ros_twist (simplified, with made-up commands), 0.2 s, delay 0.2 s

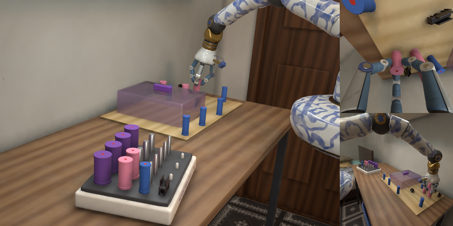R 678 -265 77, 24 -1 -97, 70 69 17, 24, tips 0 -19 146, 18 11 146, -17 10 145. Base. Camera 36 1164 445, 45 -84 -31, -87 -49 6

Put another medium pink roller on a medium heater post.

twist: {linear: {x: -0.039, y: 0.137, z: 0.163}, angular: {x: 0.01, y: 0.03, z: 0.22}}
gripper: {position: 0.009}
thumb: {thumb_x: 0.000, thumb_y: 0.000, thumb_z: 0.000}
index: {index_x: 0.000, index_y: 0.000, index_z: 0.000}
middle: {middle_x: 0.000, middle_y: 0.000, middle_z: 0.000}
cmd_vel: {linear: {x: 0.000, y: 0.000}, angular: {z: 0.00}}
